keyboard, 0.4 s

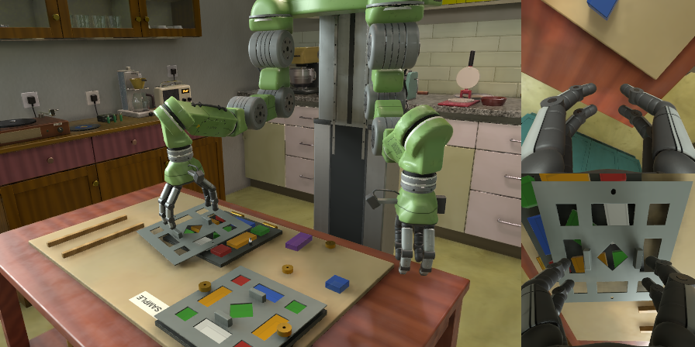R -192 403 958, 6 100 8, -77 9 -63, 108, tips 18 -62 147, 18 62 147, -18 61 147, -18 -63 146. L 276 406 691, 0 100 0, 19 0 98, 33, tips 19 25 147, 18 -25 146, -18 -25 147, -18 25 147. Base. Camera 480, -1 30 95, 100 3 0

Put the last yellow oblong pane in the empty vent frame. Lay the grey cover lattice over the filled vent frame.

R> a5 f3 i1 e1
